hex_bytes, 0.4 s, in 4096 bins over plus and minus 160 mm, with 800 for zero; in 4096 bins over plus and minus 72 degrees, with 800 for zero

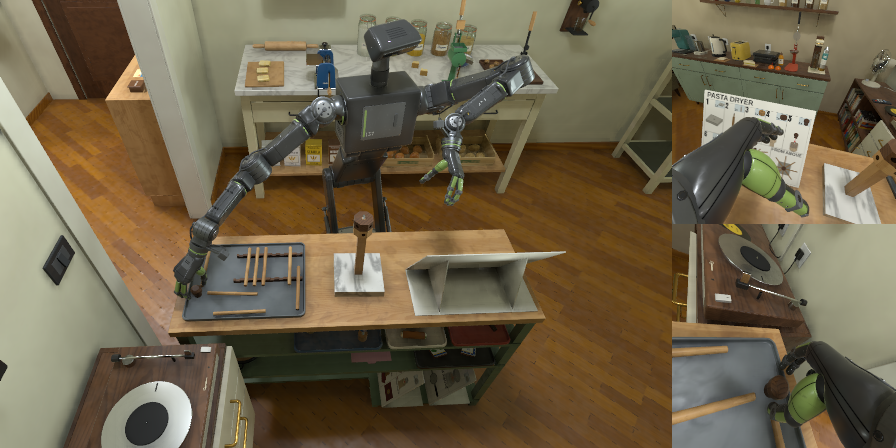R -444 1135 781, -1 100 2, -63 1 -77, 51, tips 15 14 125, 24 80 125, 6 80 125, -10 40 66, -21 39 60. L 339 858 981, -54 76 -36, -54 1 84, 96, tips 15 12 123, 21 -106 124, 4 -106 125, -13 -107 122, -28 -104 102. Base. Camera 1999, 2 72 69, 100 -2 0

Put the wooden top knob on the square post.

8017FB836800800800761800800800800800800800800800800800800800800800800800800800800800000800800800800800800800800800800800800800800800800800800
